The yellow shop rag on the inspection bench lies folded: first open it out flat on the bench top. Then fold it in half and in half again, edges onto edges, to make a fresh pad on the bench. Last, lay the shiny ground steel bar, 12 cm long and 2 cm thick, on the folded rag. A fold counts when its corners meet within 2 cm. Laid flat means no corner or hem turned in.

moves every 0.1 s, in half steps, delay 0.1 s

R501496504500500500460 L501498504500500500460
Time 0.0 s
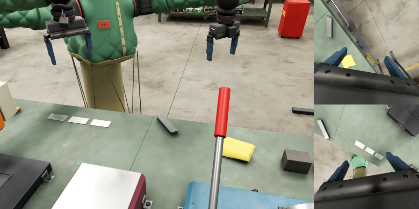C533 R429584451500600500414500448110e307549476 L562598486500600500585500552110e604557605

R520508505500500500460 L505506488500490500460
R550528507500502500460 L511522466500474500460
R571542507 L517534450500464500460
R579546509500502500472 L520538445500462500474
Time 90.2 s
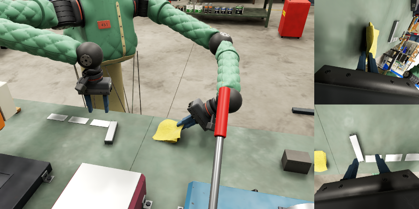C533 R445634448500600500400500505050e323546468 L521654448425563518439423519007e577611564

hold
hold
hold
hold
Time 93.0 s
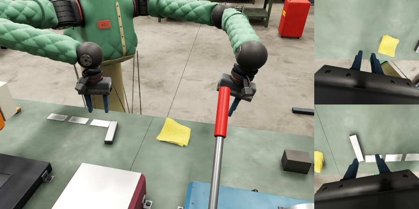C533 R445634448500600500400500505050e324546468 L556627432477597506407476526025e575574557

R533550493499498502500e561516473
R539564491e575516471
R539564491500498500500
R526560495
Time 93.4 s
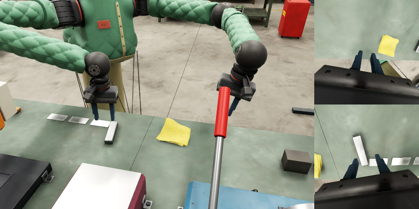C533 R451644446499600499400499505050e332547464 L556627432477597506407476526025e575574557

R508554500
R501544504 L497494505
R499530504
R501514504
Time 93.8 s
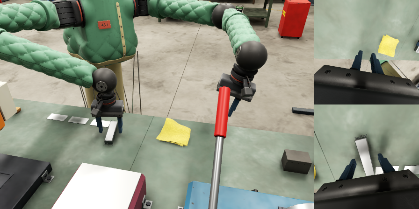C533 R454657445500600500400500504065e337553461 L556627432477597506407476526025e575574557

hold
R501498502
L501496504
hold
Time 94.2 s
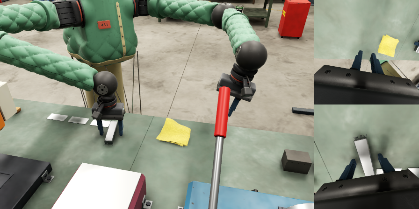C533 R454659445500600500400500504065e338554461 L556627432477597506407476526025e575574557

hold
hold
hold
hold
R501496502500500500460 L466512520498500494500
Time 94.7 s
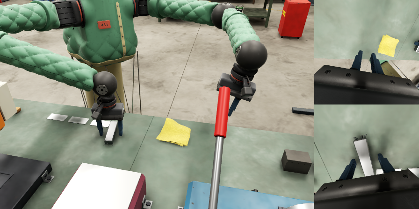C533 R454659445500600500400500504065e338554461 L556626432477597506407476526025e575574557

R499496502500500500460 L431524536497498488500
R499496504500500500460 L418528542496498485500
R499496504500500500462 L422524540496498485500
R501496502 L420526539498498486500
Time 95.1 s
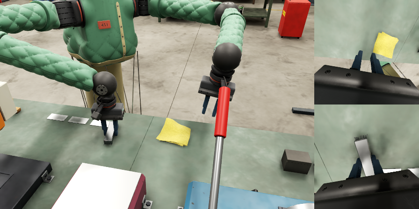C533 R454659445500600500400500504029e338554461 L542632439486599503404485526025e579574561

L420528541498498486500
L424528540496498487500
L426532539496498487500
L438540532498498492500
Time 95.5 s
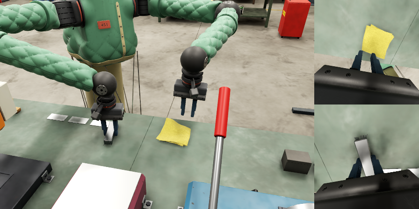C533 R454659445500600500400500504030e338554461 L525639447496600500403496524025e580573562

L453548526501500496500
L470552519
L479548514e487526485
R501496504e517500495 L485544514e492526488
